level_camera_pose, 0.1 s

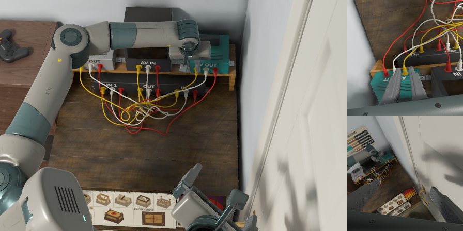R 81 850 389, 22 69 69, 73 36 -58, 128. L 52 1330 1089, 10 96 27, -99 9 6, 20. Base. Camera 1527, -1 83 56, 100 1 0
R520713347522569569573536442128 L513833522510596527401509506020 B500500500

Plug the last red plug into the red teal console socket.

L498829516508596526400507506020
